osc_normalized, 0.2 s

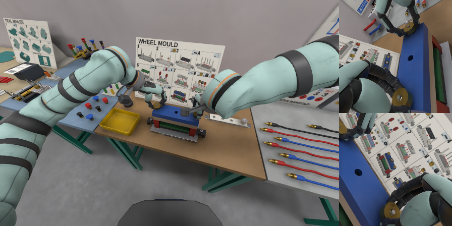R 442 -95 985, 0 0 -100, 100 0 0, 20, tips 13 23 104, 20 55 105, 5 56 105. L 485 55 985, 1 0 -100, -41 91 0, 20, tips 12 -23 104, 20 -57 105, 5 -55 104. Base. Head 1 39. Camera 180 2 1302, 64 1 -77, 1 -100 0

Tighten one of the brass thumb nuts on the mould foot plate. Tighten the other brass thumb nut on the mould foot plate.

[0.000, 0.000, 0.000, 0.004, 0.002, -0.041, 0.89, 0.001, 0.017, -0.016, -0.003, -0.022, -0.008, 0.000, -0.021, -0.008, 0.000, 0.000, 0.000, -0.001, 0.001, -0.041, 0.88, 0.006, -0.028, -0.022, -0.004, 0.024, -0.011, 0.001, 0.020, -0.008, 0.000, 0.000, 0.000, 0.000, 0.000]
